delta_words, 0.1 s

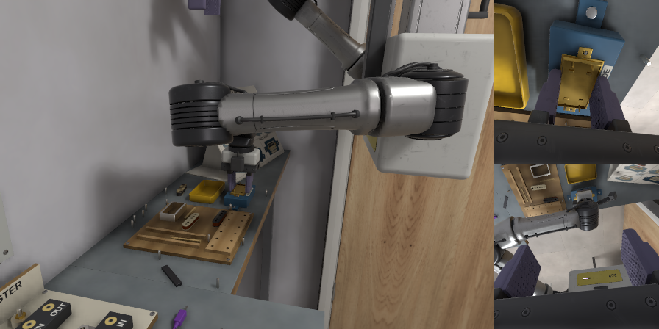R -101 -106 862, 0 100 0, 22 0 98, 94. L -10 342 859, 0 100 0, 97 0 -23, 35. Base. Camera 381, 1 31 95, 100 -3 0

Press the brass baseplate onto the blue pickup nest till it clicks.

R right 0 L down 5 tipaway 0 close 2
